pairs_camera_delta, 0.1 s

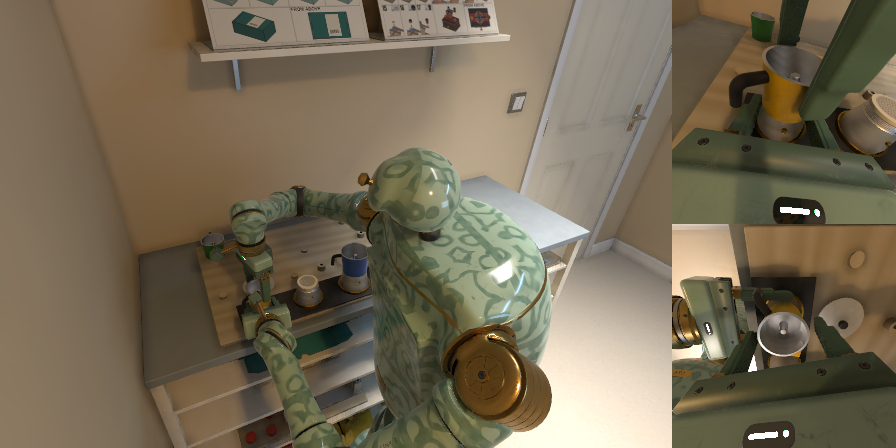R -202 164 988, 0 85 53, -61 -42 67, 80. L -201 216 1018, -33 -21 92, 94 -19 30, 60. Base. Camera 1637, 0 -85 -53

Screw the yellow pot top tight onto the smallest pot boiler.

R: position x=+0 y=+0 z=+0 rotation rx=+0.0 ry=-1.7 rz=-1.1 | L: position x=-1 y=+3 z=+0 rotation rx=-0.4 ry=-0.1 rz=-0.2 grip=-15 | base forward=+0 left=+0 turn_left=+0.0
